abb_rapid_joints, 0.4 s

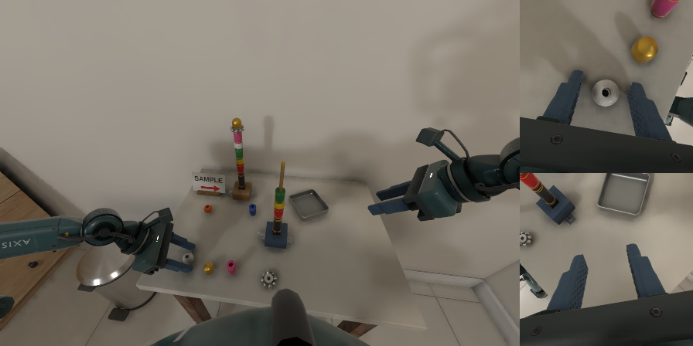R joints 58 74 -51 127 -89 66 -6, 417 -211 197, 34 48 -81, 82 -57 0, 43. L joints 66 81 -100 124 -87 34 -44, 334 225 16, 17 -57 -80, -96 -27 -1, 50. Torso joints 314. Base. Camera 114 10 511, 76 9 -65, 12 -99 0
T_ROB_R: MoveAbsJ [57.7,74.0,-50.5,127.1,-88.8,65.6,-5.5], vmax, fine, tool0;
T_ROB_R: g_MoveTo 43.2;
T_ROB_L: MoveAbsJ [66.0,81.5,-100.2,124.3,-86.9,33.8,-44.5], vmax, fine, tool0;
T_ROB_L: g_MoveTo 49.5;
Set_torso [313.7];
Set_base [0.0,0.0,0.0];

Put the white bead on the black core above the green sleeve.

T_ROB_L: MoveAbsJ [66.1,81.6,-100.1,124.5,-86.9,33.9,-44.4], vmax, fine, tool0;
T_ROB_L: g_MoveTo 0.0;
Set_base [-0.1,-0.1,0.0];
